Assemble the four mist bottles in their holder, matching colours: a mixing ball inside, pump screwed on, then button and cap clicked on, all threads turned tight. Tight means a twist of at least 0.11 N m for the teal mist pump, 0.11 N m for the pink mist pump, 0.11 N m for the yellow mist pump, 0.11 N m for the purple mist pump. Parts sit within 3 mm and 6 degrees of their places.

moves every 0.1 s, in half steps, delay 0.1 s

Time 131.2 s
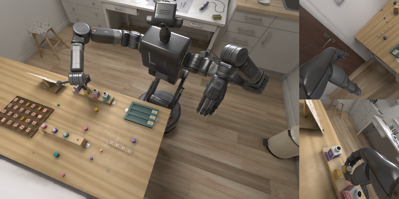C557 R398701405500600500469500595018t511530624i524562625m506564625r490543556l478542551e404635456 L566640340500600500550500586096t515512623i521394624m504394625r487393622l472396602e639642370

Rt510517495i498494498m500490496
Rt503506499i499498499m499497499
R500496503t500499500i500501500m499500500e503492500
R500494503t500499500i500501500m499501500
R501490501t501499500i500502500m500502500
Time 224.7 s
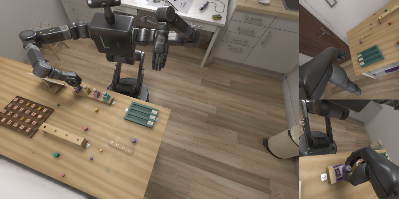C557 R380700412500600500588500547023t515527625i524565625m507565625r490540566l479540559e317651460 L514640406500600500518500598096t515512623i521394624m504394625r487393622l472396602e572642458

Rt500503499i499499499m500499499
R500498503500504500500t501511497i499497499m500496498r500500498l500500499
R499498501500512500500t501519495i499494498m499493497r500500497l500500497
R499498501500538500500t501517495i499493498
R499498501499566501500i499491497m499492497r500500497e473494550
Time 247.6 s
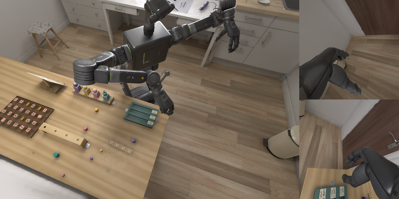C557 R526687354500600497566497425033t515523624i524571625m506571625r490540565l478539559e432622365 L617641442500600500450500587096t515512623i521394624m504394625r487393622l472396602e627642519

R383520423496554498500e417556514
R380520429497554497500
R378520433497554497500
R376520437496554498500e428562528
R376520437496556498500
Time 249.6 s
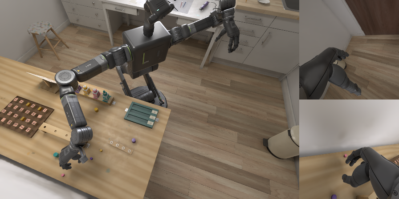C557 R406709285502599486408496461033t515523624i524571625m506571625r490540565l478539559e400652375 L617640442500600500451500587096t515512623i521394624m504394625r487393622l472396602e627642519

R460536474497518497500e532514470
R486524488
R497508497499502501500
hold
hold
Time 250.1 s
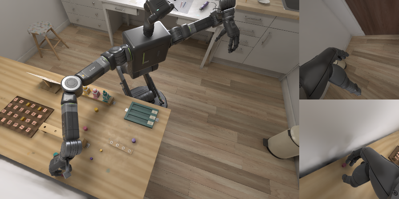C557 R396716279502599484403498477033t515523624i524571625m506571625r490540565l478539559e406654369 L617640441500600500451500587096t515512623i521394624m504394625r487393622l472396602e627642519

hold
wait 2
R503496503
hold
R503496503
hold
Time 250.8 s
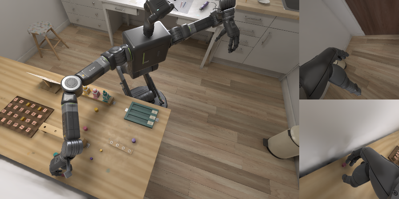C557 R396716279501599484403497477033t515523624i524571625m506571625r490540565l478539559e406654369 L617640442500600500451500587096t515512623i521394624m504394625r487393622l472396602e627642519

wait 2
R490502490
R481506479
R482518481
R492526491
R499520499500500500500
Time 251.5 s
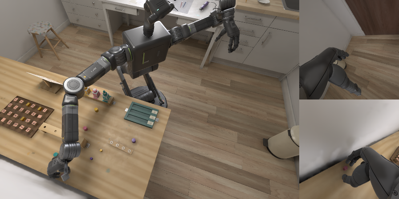C557 R394717276501599484403497477033t515523624i524571625m506571625r490540565l478539559e409655367 L617640442500600500451500587096t515512623i521394624m504394625r487393622l472396602e627642519

hold
hold
R500498503
hold
Rt500505500i500496500m500495500
hold
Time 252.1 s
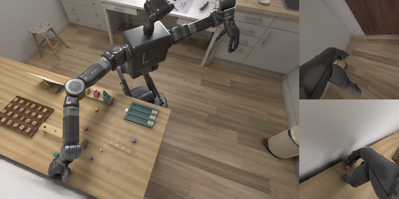C557 R393720275501599484403497477033t515523624i524571625m506571625r490540565l478539559e410656367 L617640442500600500451500587096t515512623i521394624m504394625r487393622l472396602e627642519

Rt500505500i500495500m500495500
Rt500504500i500495500m500495500
Rt500504500i500495500m500495500
Ri500495500m500495500
Rt500503500i500495500m500495500
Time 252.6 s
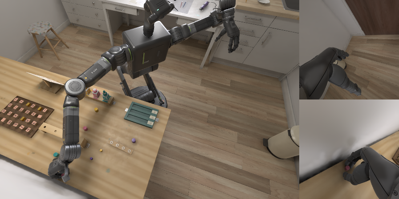C557 R393720276501599484403497477019t515530624i524564625m506563625r490540565l478539559e410656367 L617640442500600500451500587096t515512623i521394624m504394625r487393622l472396602e627642519

Rt500504500i500495500m500495500
Ri500495500m500495500
Rt500504500i500495500m500495500
Rt499500500i500495500m500495500
Rt500502499i499499499m500499499
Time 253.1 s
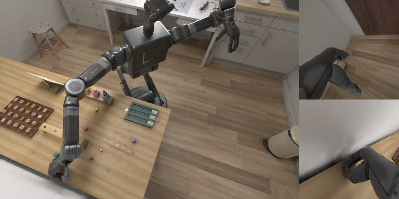C557 R393720276501599484403497477008t515534625i524557626m506557625r490540565l478539559e410656367 L617640442500600500451500587096t515512623i521394624m504394625r487393622l472396602e627642519

Rt501508497i499497498m500498498r500500499l500501499
Rt501515495i498496498m499496497r500500497l501500497
R504486504500496500500t501515496i499494498m499495498l501501497
R510462510501490501500r500500497
R523448525501476504500t501512496i498492497m500494497r500500497l501500498
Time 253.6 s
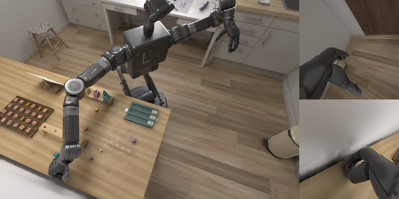C557 R394719276501599484403497475005t515536624i524556625m506556625r490540563l479540557e410656367 L617640441500600500451500587096t515512623i521394624m504394625r487393622l472396602e627642519

R542452546501456507500l500500498
R557460562501440507500i498491497m500493497r500500497l500500498
R569462575502426509500
R582462585502414511500r500501497l500501498
R588462593504408513500
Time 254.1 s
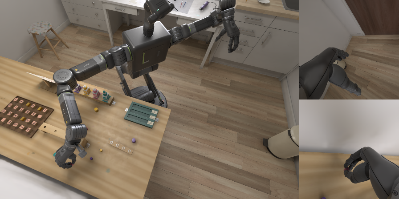C557 R406708289501599487425492434004t515537624i524555625m506555625r491540559l479540554e393656382 L617640442500600500451500587096t515512623i521394624m504394625r487393622l472396602e627642519

R593462594502404511500
R593462594504404510500t501512496i498493497r499501499l500501498e462542576
R593462594504402510500e471542565
R591462593505404509500e481534547
R591462593505402509500r500501499e489520532
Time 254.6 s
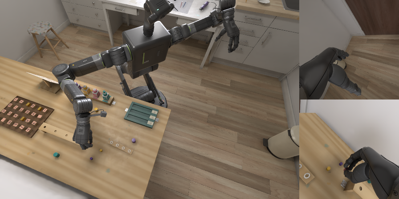C557 R429699313500599489498489401004t515537624i524555625m506555625r490541557l478541551e381665402 L617640442500600500451500587096t515512623i521394624m504394625r487393622l472396602e627642519

R591464593507402507500e494516520
R591464593505402506500
R594462593505402506500
R594462593505402506500
R594462593507402505500
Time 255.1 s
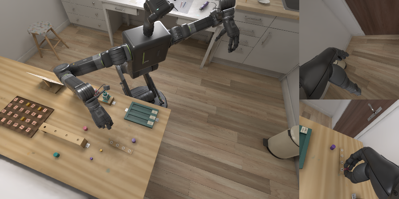C557 R451690336500600493572495431004t515537624i524555625m506555625r490542556l478542551e379668406 L616640442500600500451500587096t515512623i521394624m504394625r487393622l472396602e627642519

R591462593507404505500
R593462594506402503500
R594462593507402502500
R593468591507404502500
R589476587507408502500
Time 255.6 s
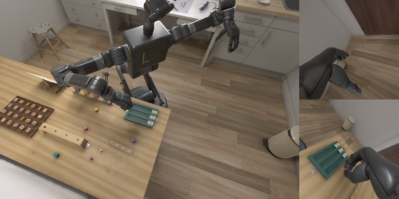C557 R474681359500600496600500507004t515537624i524555625m506555625r490542556l478542551e385659393 L617640442500600500451500587096t515512623i521394624m504394625r487393622l472396602e627642519

R569494569506426500500e555450438
R548512546507450499500e538466459
R525518524504476499500
hold
R501502501501498499500
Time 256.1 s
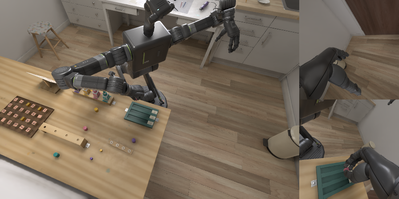C557 R487682372500600499586501551004t515537624i524555625m506555625r490542556l478542551e396648380 L617640442500600500451500587096t515512623i521394624m504394625r487393622l472396602e627642519

hold
R500498500
B500500498
B498498490
B496494477
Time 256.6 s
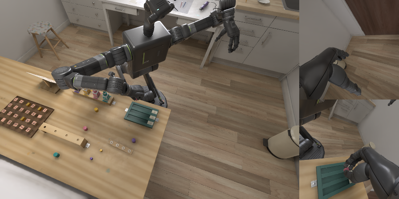C557 R486682372500600500586500551004t515537624i524555625m506555625r490542556l478542551e396648380 L617640441500600500451500587096t515512623i521394624m504394625r487393622l472396602e627642519

B493490462
B491488448
B489486438
B487484431
B486483427
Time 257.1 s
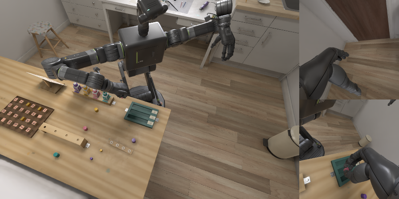C557 R465682376500600500593500537004t515537624i524555625m506555625r490542556l478542551e376648397 L604640425500600500464500593096t515512623i521394624m504394625r487393622l472396602e626642500

B486483427
B487484428
B488485434
B490487442
B492489453
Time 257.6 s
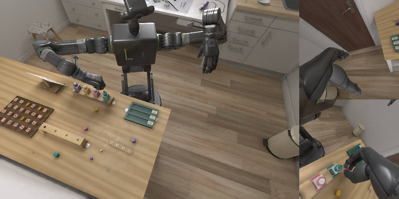C557 R426682392501600500600499509004t515537624i524555625m506555625r490542556l478542551e349648435 L574640400500600500492500600096t515512623i521394624m504394625r487393622l472396602e618642467

L503500500 B494492466
B496496482
hold
hold
hold
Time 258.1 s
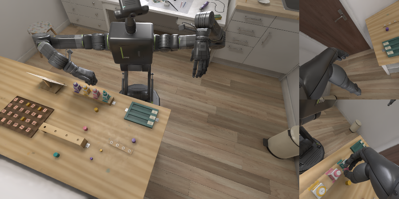C557 R416682399501600500600499501003t515537624i524555625m506555625r490542556l478542551e341648452 L563640394500600500501500600096t515512623i521394624m504394625r487393622l472396602e612642455

hold
hold
hold
hold
hold
R497516497506490500500
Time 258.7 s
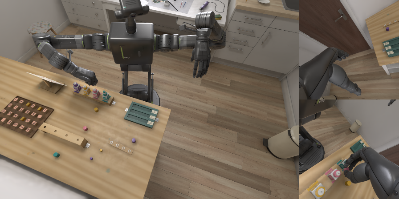C557 R416682399500600500600500501003t515537624i524555625m506555625r490542556l478542551e342648451 L564640394500600500501500600096t515512623i521394624m504394625r487393622l472396602e612642455

R493532495513480499500
R492540494516478499500
R492534494513480499500
R494520497
R499508499
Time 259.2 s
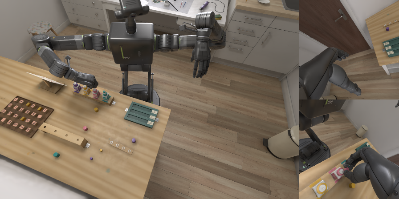C557 R415688398500600508599499512003t515537624i524555625m506555625r490542556l478542551e343648446 L564640394500600500501500600096t515512623i521394624m504394625r487393622l472396602e612642456

hold
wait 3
R499498501
hold
hold
Ri497492497r500501500
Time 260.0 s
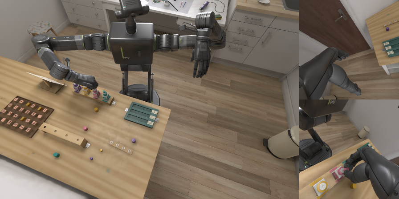C557 R415690398500600509599498516003t515537624i524555625m506555625r490542556l478542551e343648445 L564640394500600500501500600096t515512623i521394624m504394625r487393622l472396602e612642456

hold
hold
R500498500503500497500
R500496500506500495500
R501496501507500493500
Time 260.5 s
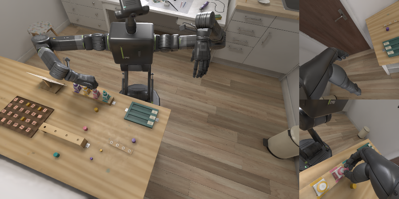C557 R415690398500600510599498516004t515536624i523555625m506555625r490543556l478542551e343648445 L564640394500600500501500600096t515512623i521394624m504394625r487393622l472396602e612642456

R503496500507500493500
R503498500506500495500
R501498501504500496500t500511497
hold
hold
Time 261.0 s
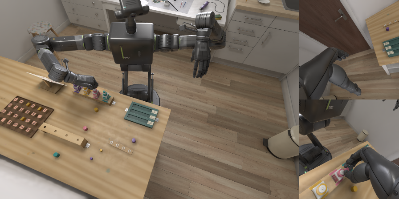C557 R416689398506599515598492515004t515536624i523555625m506555625r490543556l478542551e343649445 L564640394500600500501500600096t515512623i521394624m504394625r487393622l472396602e612642456

R500498500
hold
hold
R500506500
R500514500
R501518501
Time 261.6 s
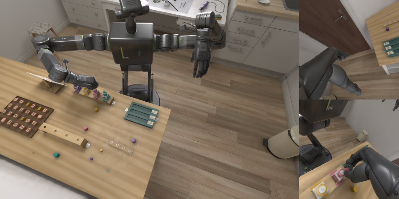C557 R416690398506599516598492515004t515536624i523555625m506555625r490543556l478542551e343649445 L564640394500600500501500600096t515512623i521394624m504394625r487393622l472396602e612642456

R501518501
R500514500
R499514501
hold
hold
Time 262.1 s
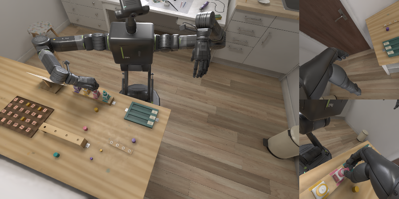C557 R416693398506599515598491515004t515536624i523555625m506554625r490543556l478542551e343650444 L564640394500600500501500600096t515512623i521394624m504394625r487393622l472396602e612642456

R499502501
R499494501
R499494501
hold
R499496501
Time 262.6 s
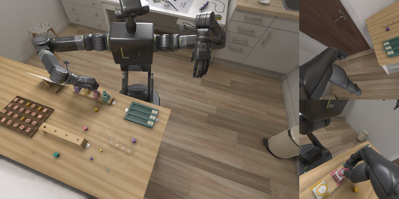C557 R416692398506599516598492515004t515536624i523555625m506555625r490543556l478542551e343650444 L564640394500600500501500600096t515512623i521394624m504394625r487393622l472396602e612642455

hold
Rt500513496i499492497
R499500501
R497502503
R497506503
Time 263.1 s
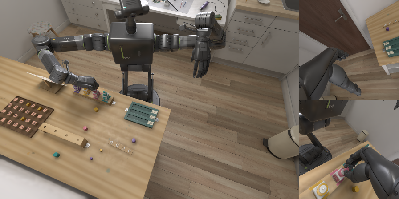C557 R416692399506599516598491515004t514536624i524554625m506555625r490543556l478542551e343650445 L564640394500600500501500600096t515512623i521394624m504394625r487393622l472396602e612642456

R499508501
R500506500
hold
hold
Rt501509497i498495498m500495498
Rt500503499i499498499m500498499
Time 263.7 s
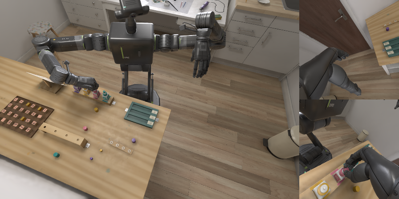C557 R415693399506599516598491515004t514536624i524554625m506555625r490543556l478542551e343650445 L564640394500600500501500600096t515512623i521394624m504394625r487393622l472396602e612642456

Rt500499500i500501500m500501500
Rt500499500i500501500m500502500
Rt500498500i500502500m500502500
Rt500498500i500502500m500503500
Rt500494500i500507500m500507500r500499501l500499501
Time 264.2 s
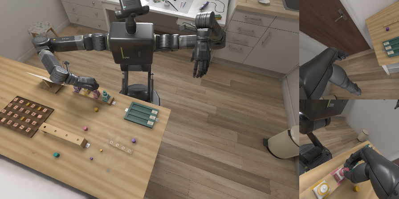C557 R415693399506599516598491515008t514534624i524556625m506556625r490543556l478542551e343650445 L564640394500600500501500600096t515512623i521394624m504394625r487393622l472396602e612642456

Rt500494500i500509500m500508500r500498504l501497503
Rt501496500i500507500r500499503l500498505
Rr500499507
R500496503497500500500m501501500l500500502
R501484504481500506500l501500502
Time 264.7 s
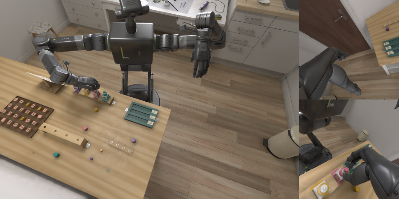C557 R416693399506599516598491515022t515528624i524565625m506565625r490541560l478539555e343650445 L564640394500600500501500600096t515512623i521394624m504394625r487393622l472396602e612642456

R507474507468500513500r500500502
R522476509474500513500r500500502l500500502e501482510
R535488508487500509500l500500502
R528498504
R513504502l500500502
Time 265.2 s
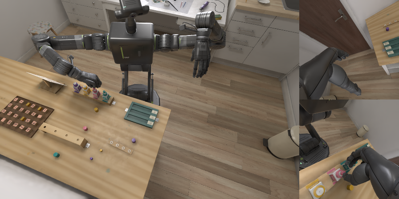C557 R419689400498600499599502516023t515528624i524566625m507565625r490541566l478539558e343648447 L564640394500600500501500600096t515512623i521394624m504394625r487393622l472396602e612642456

R500506500
R499508501
R499512501
R500516500
R500520500
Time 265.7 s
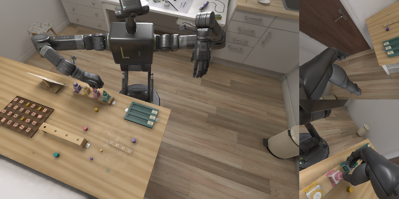C557 R421691400498600499599502516023t515528624i524566625m507565625r490541566l478539560e343648446 L564640394500600500501500600096t515512623i521394624m504394625r487393622l472396602e612642456

R499526501t499501500
R499526501
R499520499
R499508499t500504500
R499492499t500505500
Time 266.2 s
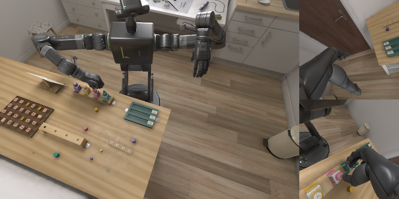C557 R421692400496600498599504516025t515525624i524566625m507565625r490541566l478539560e343648446 L564640395500600500501500600096t515512623i521394624m504394625r487393622l472396602e612642456

R499478499t500505500
R500468500t500503500
R500476503t500499500
hold
hold
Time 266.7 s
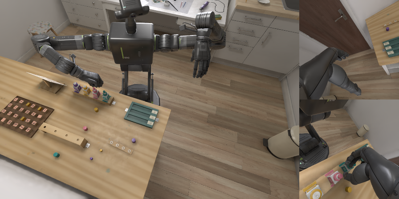C557 R421688400498600499599502516021t515530624i524566625m507565625r490541566l478539560e343647446 L564640394500600500501500600096t515512623i521394624m504394625r487393622l472396602e612642455

hold
R499488482500508500500t500494500i500505500m500506500
R500480459500518500500
R503486424500532500500e514476471
R503504394500546500500
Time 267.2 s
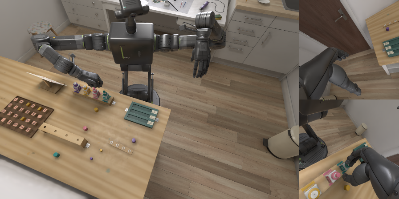C557 R421685396498600499599502511030t515525624i524569625m507570625r490541566l478539560e344646444 L564640394500600500501500600096t515512623i521394624m504394625r487393622l472396602e612642456

R505516376499554499500
R504524371499556499500
R504526371497556500500e532484443
R504526371497556500500e535482443
R504524371497556500500e541482441
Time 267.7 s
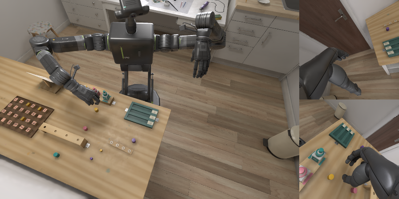C557 R422689367498600501595502467033t515523624i524571625m507571625r490541566l478539560e350642432 L564640394500600500501500600096t515512623i521394624m504394625r487393622l472396602e612642456

R504526371497556500500e549482435
R504528371497556500500e555486433
R505526370497558500500e564488430
R505526370496558498500e572490428
R503526374497556500500e581496431
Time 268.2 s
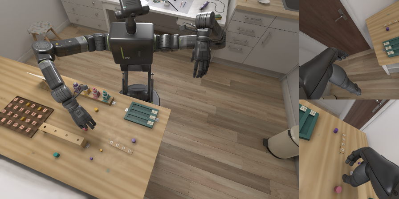C557 R422695338499600501572502431033t515523624i524571625m507571625r490541566l478539560e363638415 L564640394500600500501500600096t515512623i521394624m504394625r487393622l472396602e612642456

R503528374497556500500e590504430
R505534376497556500500e602518428
R503550385497550500500e606534432
R502560405497542500500e599550442
R501562442497528500500
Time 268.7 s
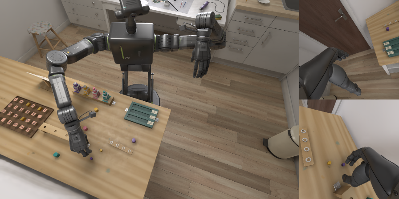C557 R424704304500600501529501404033t515523624i524571625m507571625r490541566l478539560e386641397 L564640394500600500501500600096t515512623i521394624m504394625r487393622l472396602e612642456

R500552473
R497532494
hold
R497500503500500500500
hold
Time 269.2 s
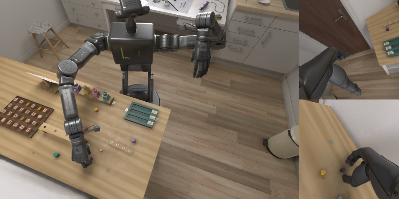C557 R424715296500600500517500401033t515523624i524571625m507571625r490541566l478539560e395649392 L564640394500600500501500600096t515512623i521394624m504394625r487393622l472396602e612642456

hold
R503512503t500505500i500495500m500496500
R504522504
R504528504t500505500m500496500
R500520503t500504500i499495500m500496500
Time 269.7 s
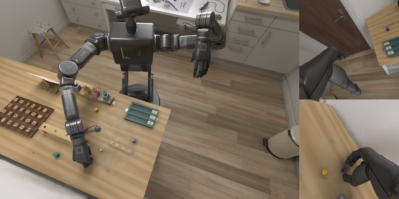C557 R424717296500600500517500401027t515526624i524567625m507568625r490541566l478539560e395650392 L564640394500600500501500600096t515512623i521394624m504394625r487393622l472396602e612642456

R500512503t500504500m500496500
Rt500504500i500495500m500495500
Rt500504500i500495500m500495500
Rt500504500i500495500m500495500
Rt500504500i500495500m500495500
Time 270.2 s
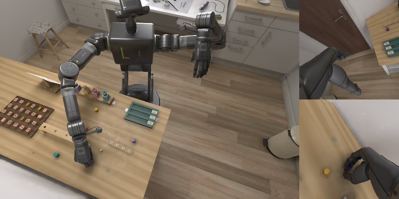C557 R425721296500600500517500401014t515532624i524560625m507562625r490541566l478539560e395652391 L564640394500600500501500600096t515512623i521394624m504394625r487393622l472396602e612642456

R499494501t500504500i500495500m500495500
R499470501t500500499m500495500
R496440504500502500500t500504499i499498499m500499499
R488408514500506500500t501510497i499497498m499498498r500500498l501500498
R475394529500514500500t502516495i499495498m499496497r500500497
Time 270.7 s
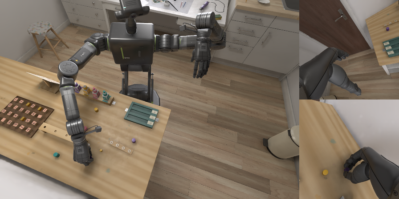C557 R425715296500600500516500401008t515533625i524555626m507556626r490541566l478539560e395649392 L564641394500600500501500600096t515512623i521394624m504394625r487393622l472396602e612642456

R451404556500528500500t502515495i499494498m499494497l501500497e433430546
R427426584500542500500i499493498m500493497r500500497l501500497e408438563
R414446599500550500500t501512496i498493497r500500497e405452571
R410458603500554500500l500500498e411468574
R408468604501556499500i498495498r500500497l500500498e418484573
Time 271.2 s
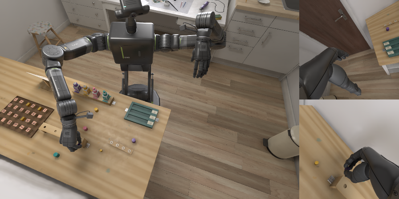C557 R412694311500600499490499401004t515537624i524554625m506558625r490541562l479539556e378633405 L564640394500600500501500600096t515512623i521394624m504394625r487393622l472396602e612642456

R410466603501556499500
R408468607503556500500r500500497l500501498
R408468607503556500500e436510573
R407468605503556500500
R407472605503556500500r499501498l500501498
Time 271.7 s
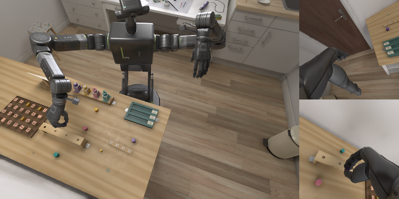C557 R392687334500600499449500414004t515537624i523555625m506558625r491540559l479540553e359630424 L564640394500600500501500600096t515512623i521394624m504394625r487393622l472396602e612642456

R408476604501554501500
R417486596501550501500
R438504574503538500500t501512496m499492496r500502499l500501499e473520547
R463520545503524500500e486510526
R482520519e495504510
